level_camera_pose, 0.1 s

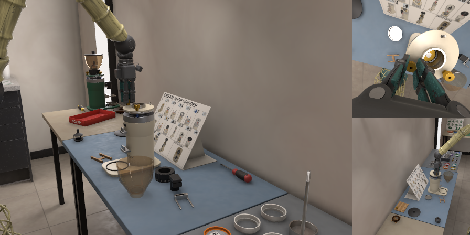R -217 292 1373, 0 100 0, 50 0 -86, 21. Base. Camera 594, 0 27 96, 100 1 0
R446573593500600500550500414021 B500500500

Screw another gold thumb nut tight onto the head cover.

R446573593500600499518500402000
